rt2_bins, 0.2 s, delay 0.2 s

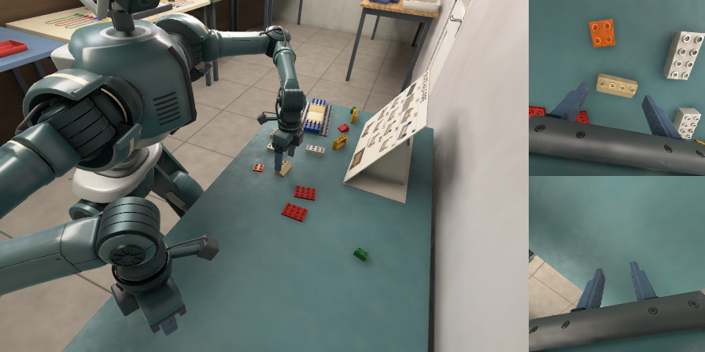R 270 -421 151, 0 0 -100, 77 -64 0, 39. L 383 159 46, 0 0 -100, 31 95 0, 82. Base. Camera 445 -595 632, -12 74 -66, 98 21 5

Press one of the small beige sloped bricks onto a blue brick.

0 128 128 128 128 128 128 165 128 128 124 128 128 128 66 128 128 128
